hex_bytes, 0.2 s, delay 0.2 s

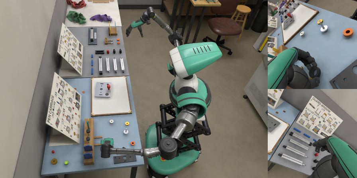R 68 957 1467, 0 100 -1, -100 0 1, 96, tips 15 -12 123, 21 106 124, 4 106 125, -13 107 122, -28 104 102. L -71 1264 639, 0 100 0, 2 0 -100, 24, tips 15 -28 124, 24 -67 125, 6 -66 124, -10 -41 57, -21 -41 52. Base. Camera 1286, 5 73 68, 100 -6 0

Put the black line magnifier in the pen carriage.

8008008008008008000008008008008008008008008008008008008008008008007F95B379581D80C6AAE628008008008008008008008008008057EA7F7800800800800800800
